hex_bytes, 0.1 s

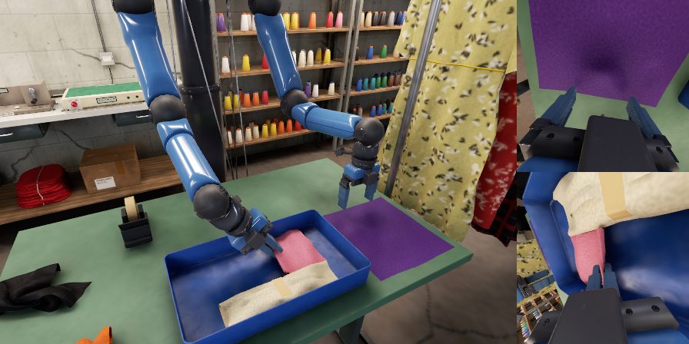R 36 520 529, 62 77 16, -70 64 -32, 8. L 297 508 728, 0 100 0, -91 0 -42, 94. Base. Camera 548, 0 49 87, 100 1 0

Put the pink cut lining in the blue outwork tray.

80180C7F97EB7EE819CE7800800800800800800000800800800
